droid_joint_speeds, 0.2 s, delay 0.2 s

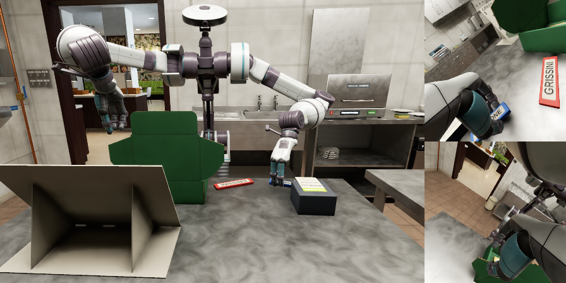R joints 112 37 -108 75 123 -111 -142, 680 -267 292, 1 0 -100, -100 -1 -1, 32, tips 21 32 153, 30 84 154, 5 84 154. L joints 22 64 -29 119 47 -53 21, 559 324 48, 1 1 -100, -93 38 0, 25, tips 21 -32 153, 30 -80 155, 6 -76 155. Torso joints 550. Base. Camera 1434 117 453, -96 -6 -27, -6 100 -1

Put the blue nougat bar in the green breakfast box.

[0.00, 0.00, 0.00, 0.00, 0.00, 0.00, 0.00, 0.73, 0.000, 0.000, 0.000, 0.000, 0.000, 0.000, 0.000, 0.000, 0.000, 0.04, -0.06, -0.02, 0.05, -0.06, -0.09, 0.05, 0.91, 0.000, 0.000, 0.000, 0.000, 0.000, 0.000, 0.000, 0.000, 0.000, 0.000, 0.000, 0.000, 0.00]
